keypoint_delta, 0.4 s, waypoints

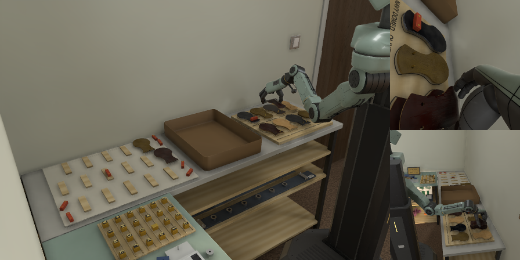R 461 802 1956, 8 90 43, -98 0 19, 80, tips 20 6 149, 31 107 150, 8 102 150, -13 49 78. Base. Camera 879, -1 45 89, 100 2 0

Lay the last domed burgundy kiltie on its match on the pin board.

R501521499495499503503498501t500502500i500497500m500500500r500500499 B500500500
